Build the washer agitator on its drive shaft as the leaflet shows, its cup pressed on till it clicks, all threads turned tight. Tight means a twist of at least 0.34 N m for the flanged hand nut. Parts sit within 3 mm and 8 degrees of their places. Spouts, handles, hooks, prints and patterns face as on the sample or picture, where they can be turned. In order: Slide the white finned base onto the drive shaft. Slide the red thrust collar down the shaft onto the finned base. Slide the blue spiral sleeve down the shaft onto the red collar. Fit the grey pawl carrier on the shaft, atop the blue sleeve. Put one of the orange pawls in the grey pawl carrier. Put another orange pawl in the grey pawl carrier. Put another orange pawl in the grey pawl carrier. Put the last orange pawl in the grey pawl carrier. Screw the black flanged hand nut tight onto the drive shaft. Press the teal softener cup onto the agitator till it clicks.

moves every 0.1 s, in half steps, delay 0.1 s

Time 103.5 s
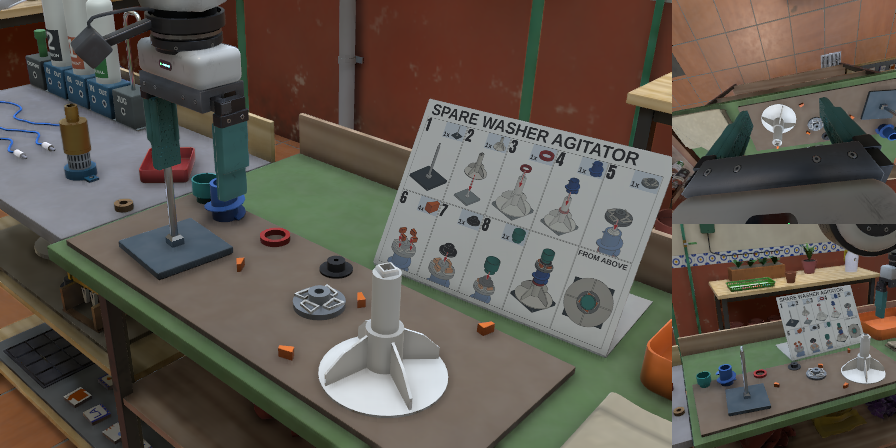C528 R466578424500600500429500571094e415525355

hold
B502498500
B508494500
B515489500
B522483501
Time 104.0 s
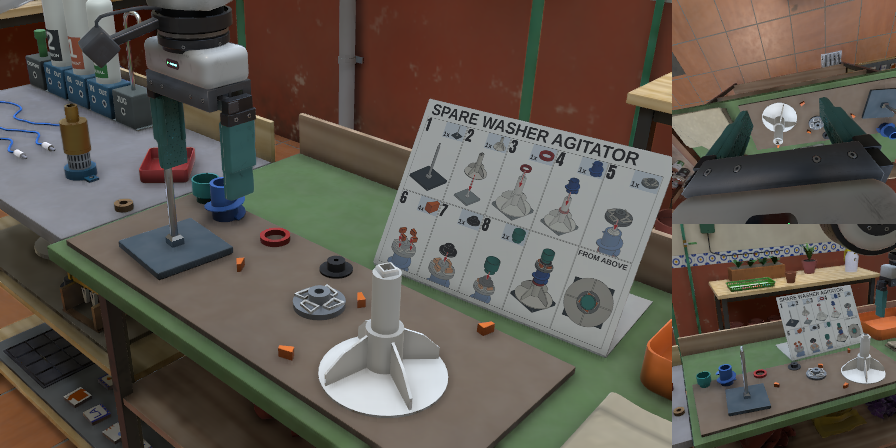C528 R470578424500600500429500571094e419525355

B528478501
B533475500
B536473500
B537472501
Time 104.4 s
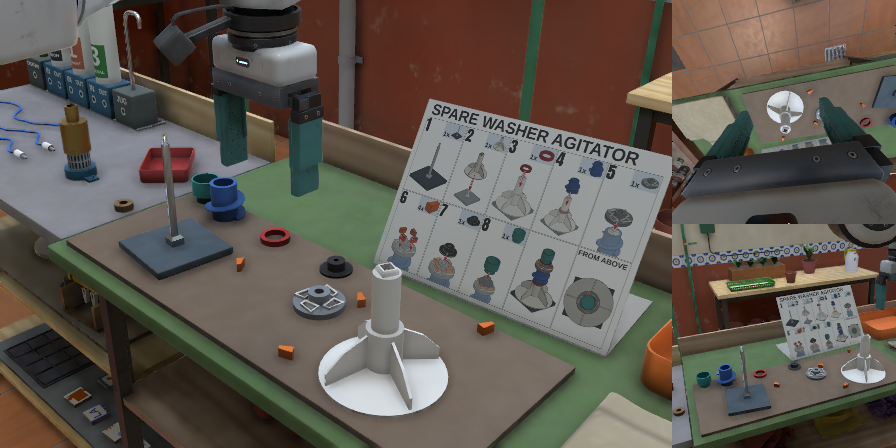C528 R488578427500600500429500571094e437525358

B537472501
B535474501
B531476501
B526480500
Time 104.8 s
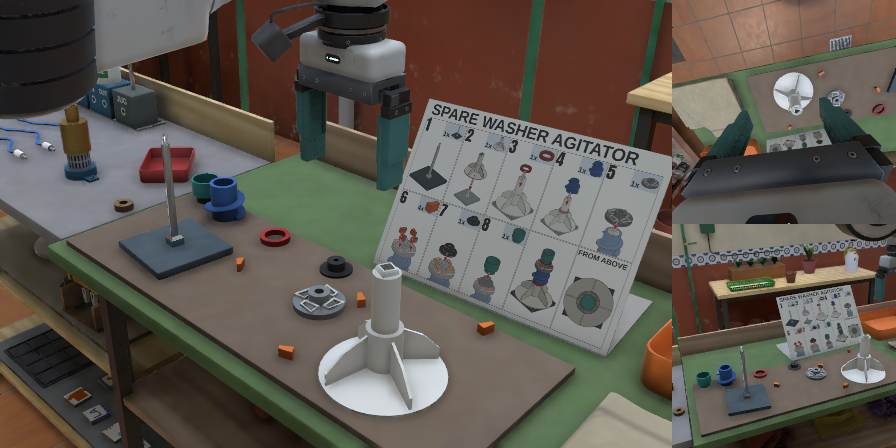C528 R507578430500600500429500570094e456525361

B520485500
B514490500
hold
hold
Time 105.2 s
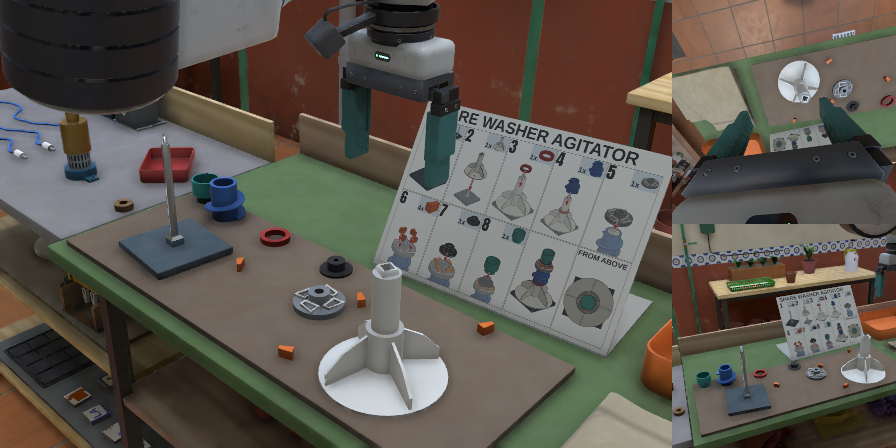C528 R515578431500600500429500570094e464525362

hold
hold
hold
hold
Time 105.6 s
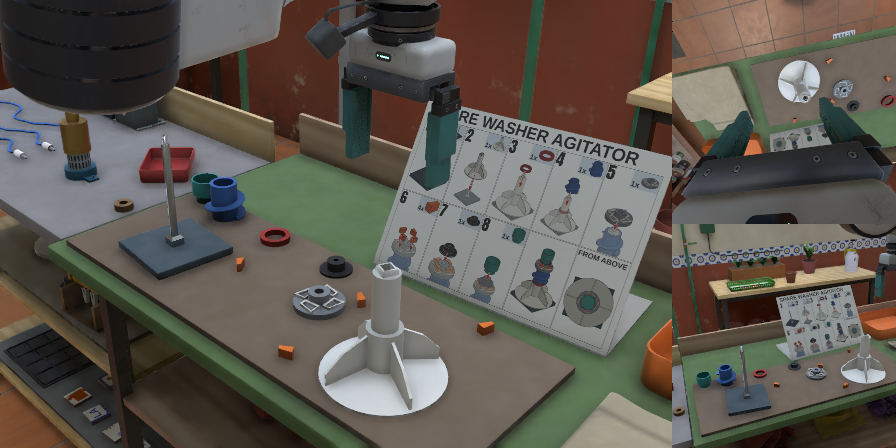C528 R515578431500600500429500570094e464525362

R499510506500504500472
R500524513500510500500
R502546526500520500500
R504564536500528500500
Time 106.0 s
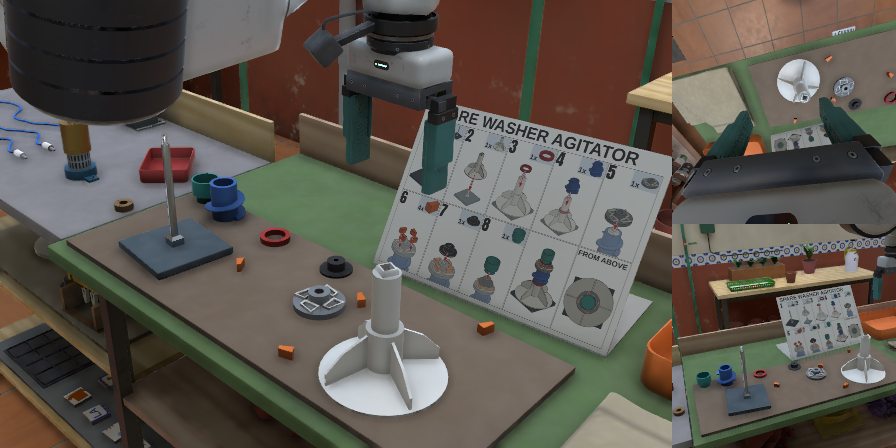C528 R515584434500600500435500576091e465529364

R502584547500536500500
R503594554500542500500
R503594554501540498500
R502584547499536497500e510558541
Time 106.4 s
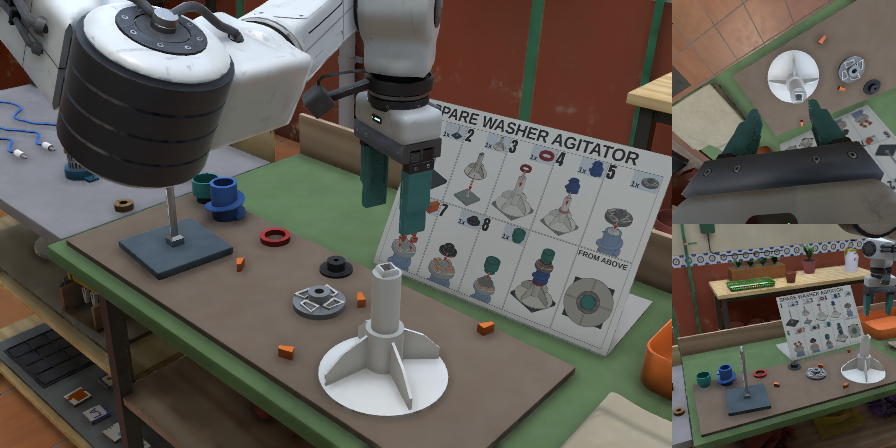C528 R516603445500600500459499591066e469544373

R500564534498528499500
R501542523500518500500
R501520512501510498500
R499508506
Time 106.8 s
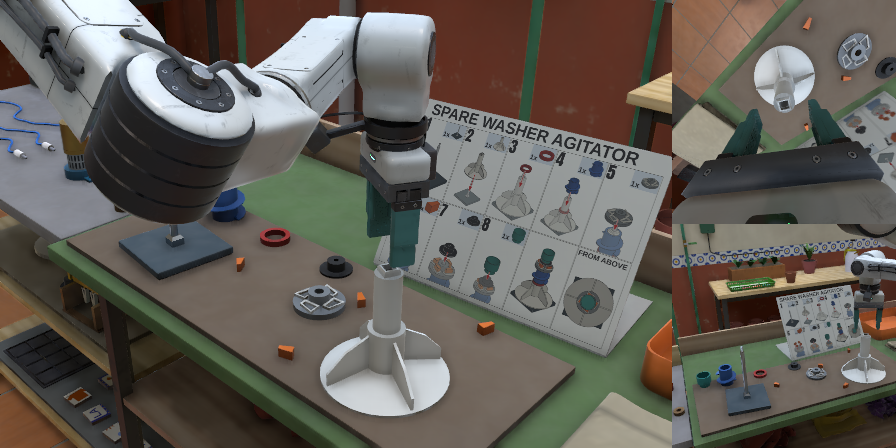C528 R516613451500600500473500596066e470551378

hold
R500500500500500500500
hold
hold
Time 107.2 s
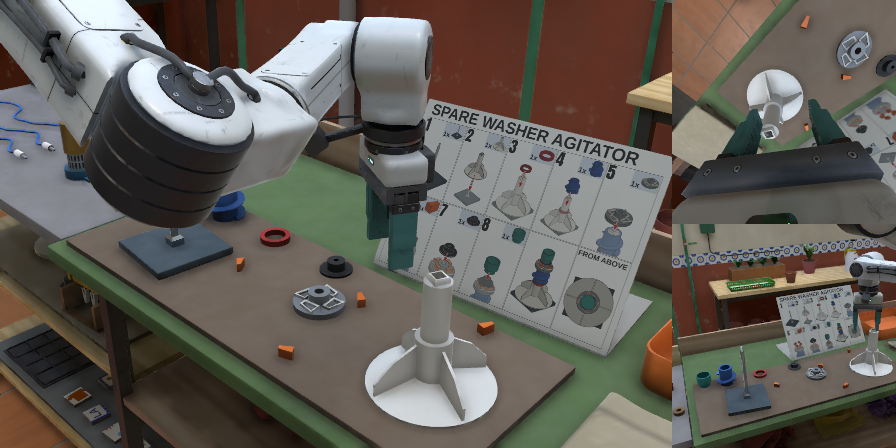C528 R516613451500600500473500596066e470551378

hold
R511498497
R523498492
R540498485
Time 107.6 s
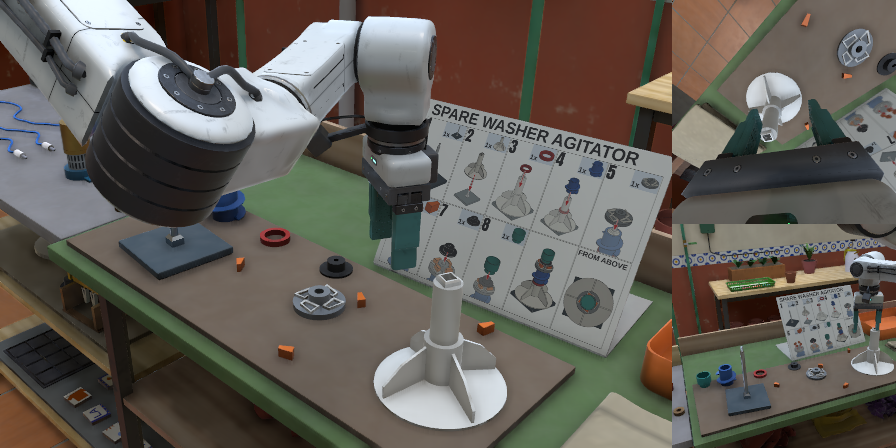C528 R518613450500600500473500596066e470550379

R551498480
R551496482
R537498486
R522498493
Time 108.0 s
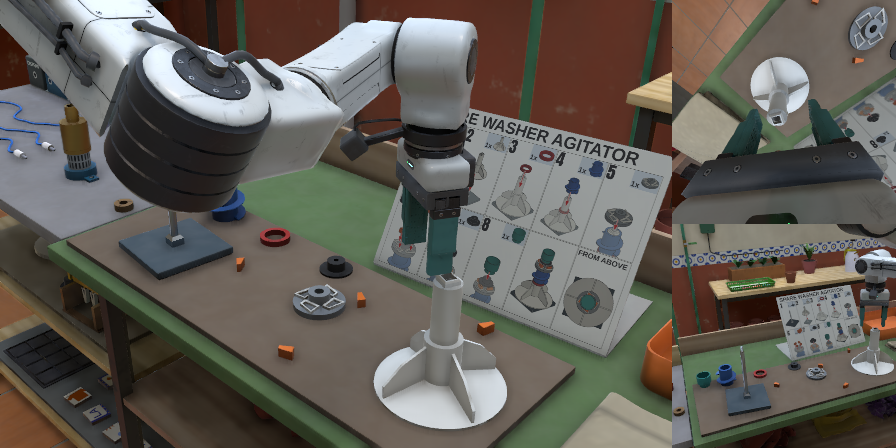C528 R528613446500600500473500596066e473548380

R509498496
hold
R501500498
hold
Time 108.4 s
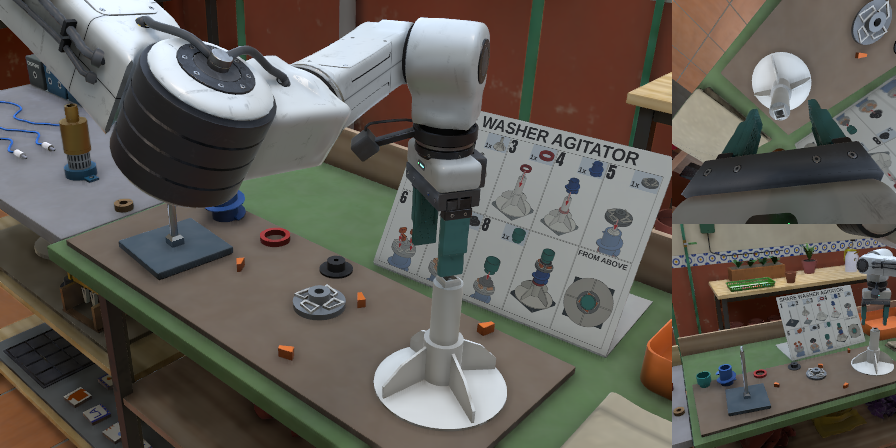C528 R529613446500600500473500596066e474548380

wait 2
R505500498
R511500497
R516500495e508490502
R516500495
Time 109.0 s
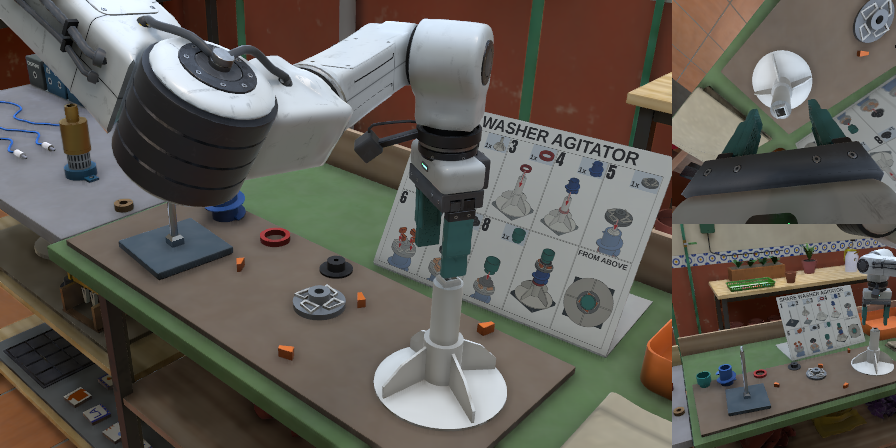C528 R531613445500600500473500596066e475547381

R514500496
hold
R503498499
hold
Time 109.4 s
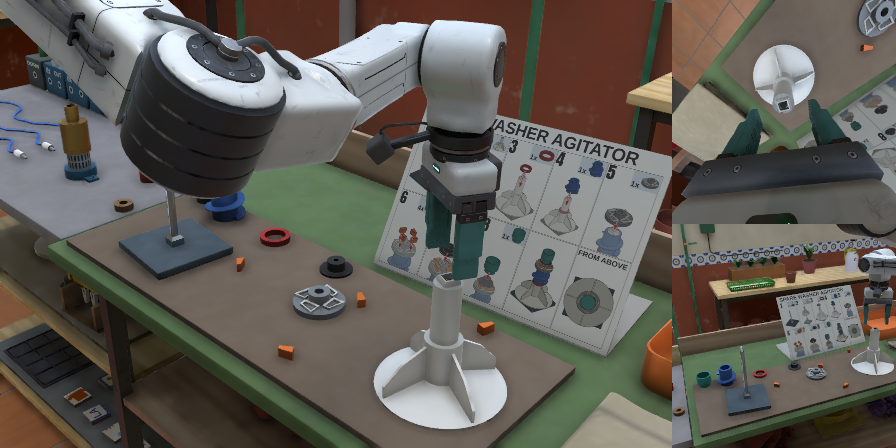C528 R533613445500600500473500596066e475547381

hold
hold
R500512500
R500526500
R498540499
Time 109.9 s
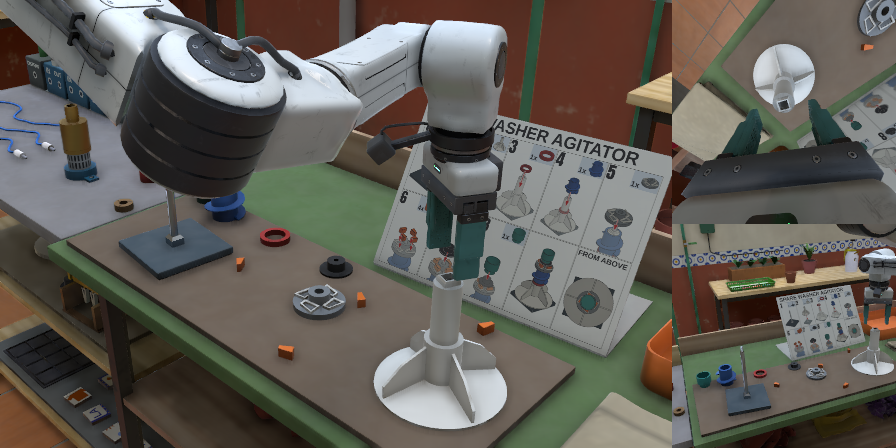C528 R533615445500600500473500596066e475548382

R500548500500500500460
R500540500500500500460
R500524500500500500460
R498512499
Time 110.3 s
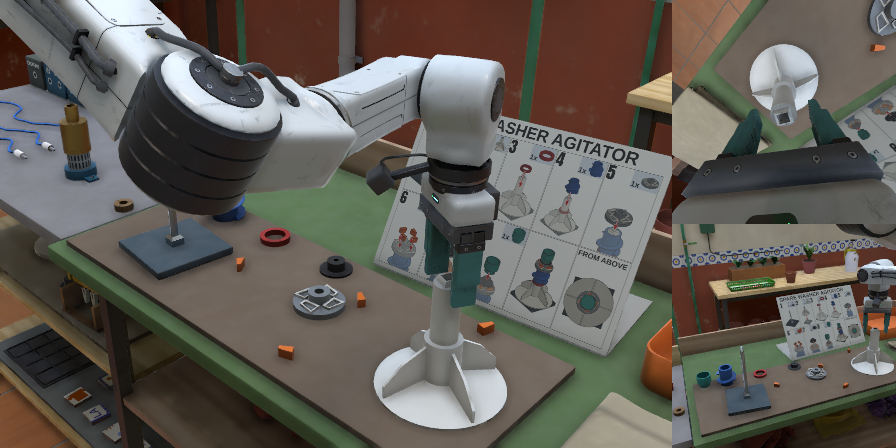C528 R533623445500600500473500596066e474552384

hold
hold
hold
R500498500500500500460
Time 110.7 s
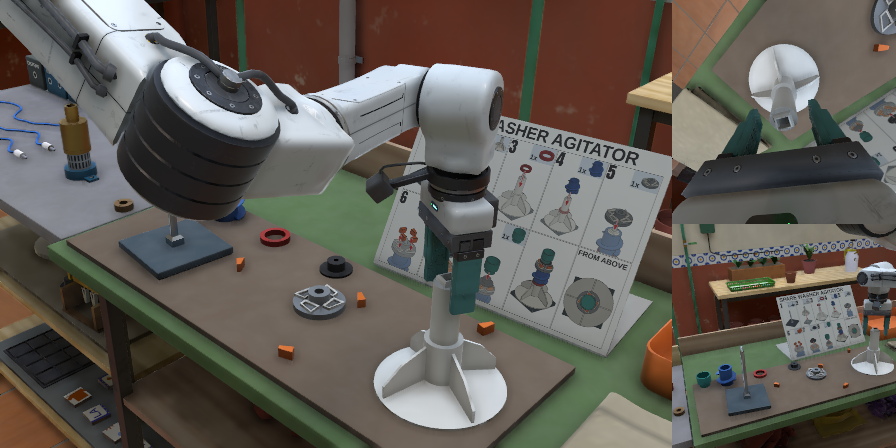C528 R533624444500600500473500596060e474552384

R500498500500500500460
R500498500500500500460
R500500500500500500463
hold
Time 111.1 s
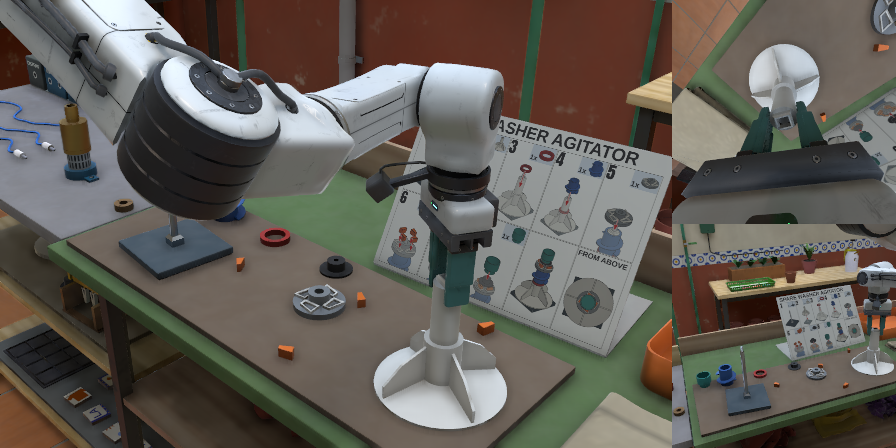C528 R533624444500600500473500596035e474552384

hold
R500488500
R496472503e505484491
R480452517500498500500e506478489
R461438536500496500500e505480491
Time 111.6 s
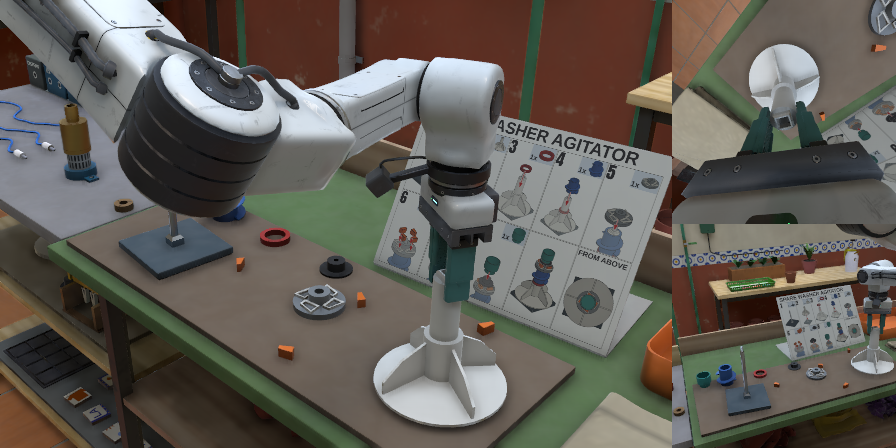C528 R532621445500600500473500596034e475550383

R440428554500494500500e506484497
R427428565500492500500e512488504
R421432571500492500500e517492511
R418436574502492501500e523492521
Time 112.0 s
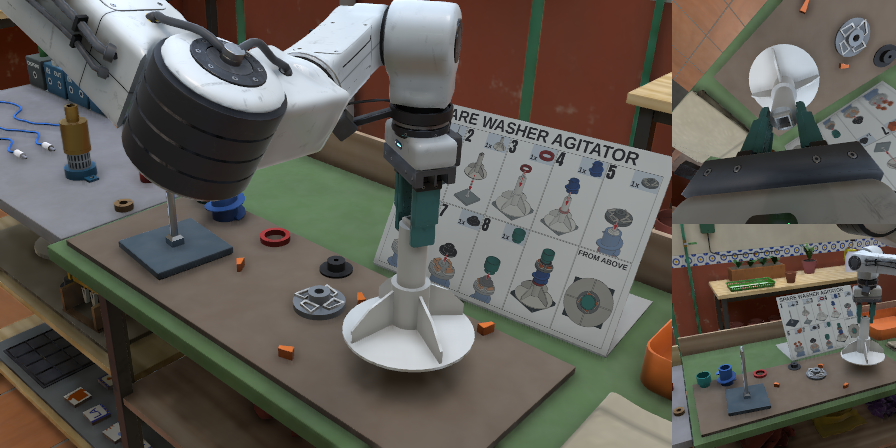C528 R519606457500600500469501595034e477547383

R417436576502492501500e530490529
R417436576500492500500e547462536
R416440578500492500500e555452545
R417440576500492500500e561436555
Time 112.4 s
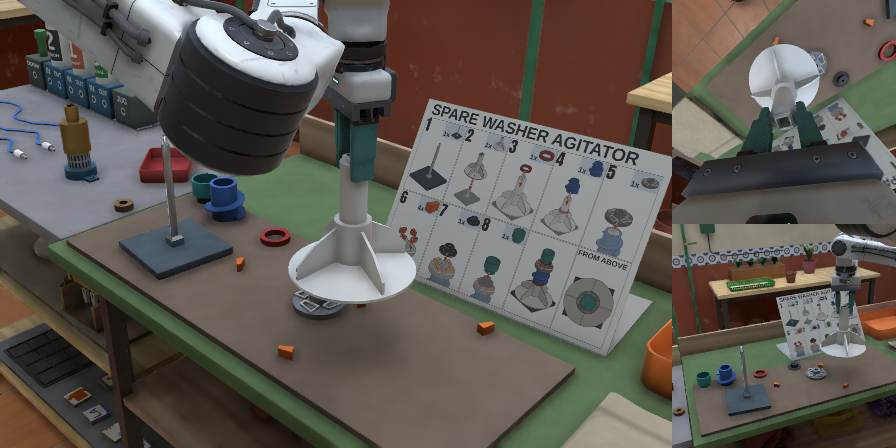C528 R501592473500600500463500593034e486540391

R414442577502492501500e558444569
R414442577502492501500e557440580
R414444577502492501500e554438594
R414444577500492500500e548446609
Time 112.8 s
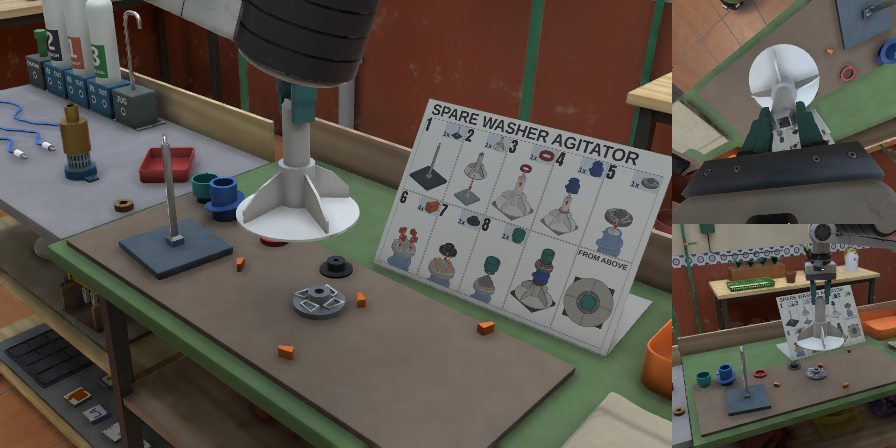C528 R483580489500600500458500591034e498527407

R412448580500492500500e539466618
R412450580500492500500e528476626
R412454580502492501500e517476631
R411460582502492501500e507470637
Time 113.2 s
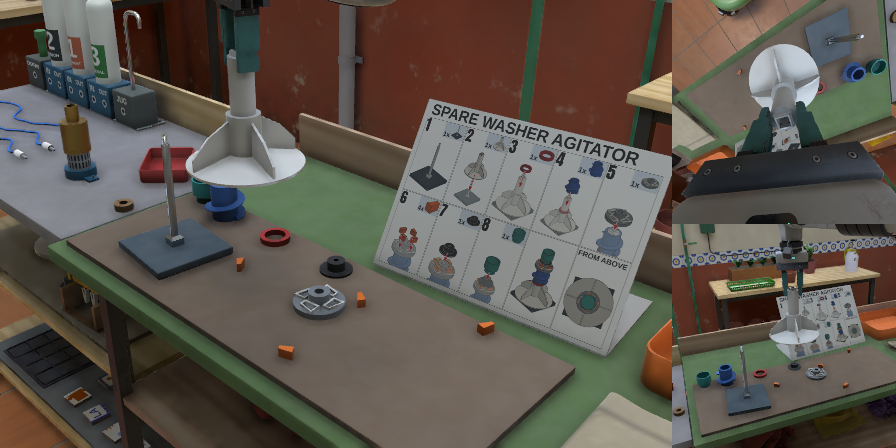C528 R464569506500600500453500588034e505521434

R409472583500492500500
R409482583500492500500
R411498578502492501500
R422510570502494501500
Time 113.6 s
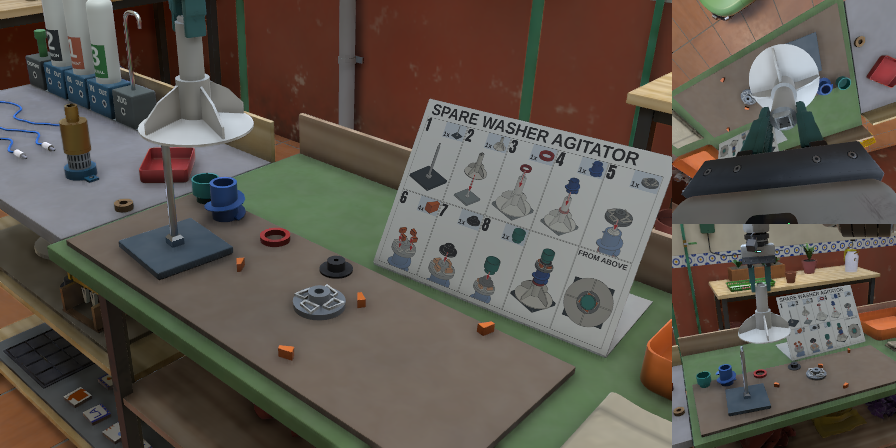C528 R445564524500600500447500585034e501517464

R447522549500496500500
R471528525
R489520508502498501500
R497508501
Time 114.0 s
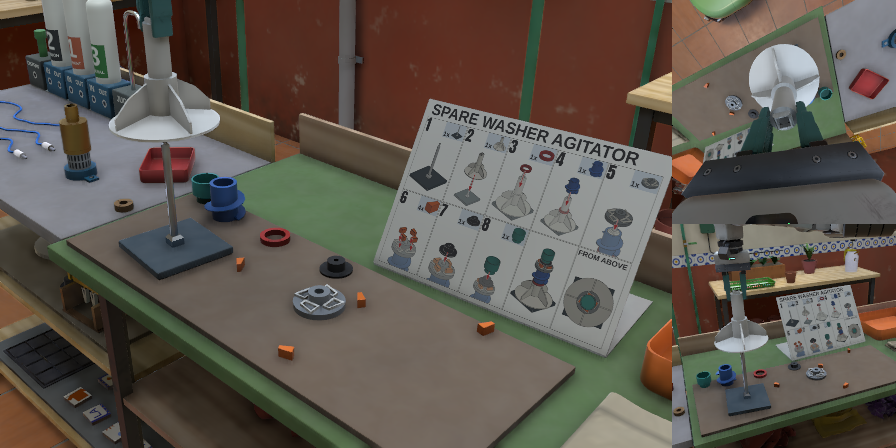C528 R435570533500600500445500584034e497521474

R501502498500500500500
hold
hold
R500498500
